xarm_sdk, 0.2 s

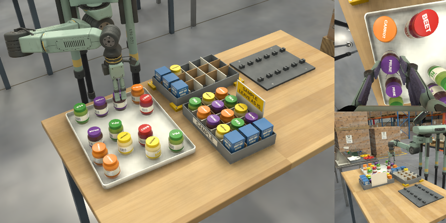R 536 63 81, 0 0 -100, 97 22 0, 46. Base. Camera 1828 131 1009, -77 7 -63, 13 99 -4
arm.set_servo_cartesian([536.3, 62.6, 80.9, 179.9, -0.1, 103.0])
arm.set_gripper_position(324)
base.move(0.0, 0.0, 0.0)

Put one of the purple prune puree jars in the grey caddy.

arm.set_servo_cartesian([536.3, 62.6, 90.9, 179.9, -0.1, 103.0])
arm.set_gripper_position(269)
base.move(-0.2, 0.2, 0.0)
